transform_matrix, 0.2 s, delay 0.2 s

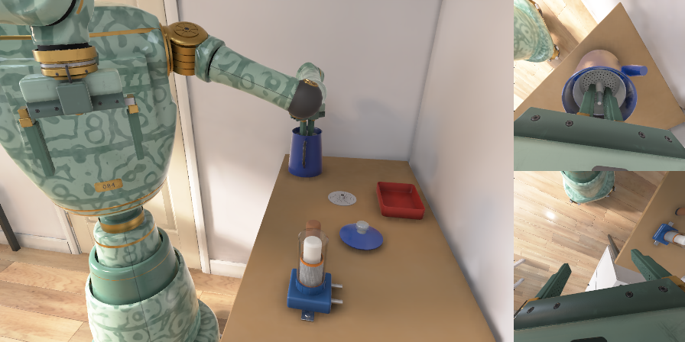R 411 15 340, 0 0 -100, 0 100 0, 110. L 1 641 128, -1 -1 -100, 0 100 -1, 16. Base. Camera 894 64 521, -82 35 -44, 41 91 -3
right matrix: -1.000 0.000 -0.001 0.411 0.000 1.000 0.001 0.015 0.001 0.001 -1.000 0.340; gripper: 0.110
left matrix: -1.000 -0.002 -0.013 0.001 -0.002 1.000 -0.005 0.641 0.013 -0.005 -1.000 0.128; gripper: 0.016
base: 0.000 0.000 0.000

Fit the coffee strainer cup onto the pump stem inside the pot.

right matrix: -1.000 -0.001 -0.001 0.411 -0.001 1.000 0.000 0.015 0.001 0.000 -1.000 0.340
left matrix: -1.000 -0.002 -0.007 0.001 -0.002 1.000 -0.012 0.641 0.007 -0.012 -1.000 0.126; gripper: 0.029
